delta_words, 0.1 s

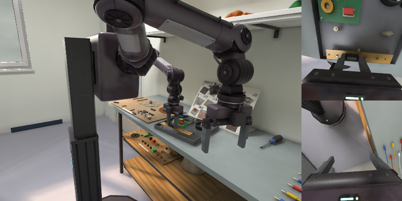R 215 253 445, 0 100 0, 97 0 25, 110. L 134 406 939, 0 100 0, 70 0 -71, 39. Base. Camera 466, 1 27 96, 100 -2 0

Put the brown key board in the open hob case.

R right 0 tipaway 0 L right 1 down 15 near 1 tipaway 0 close 4 B500500500
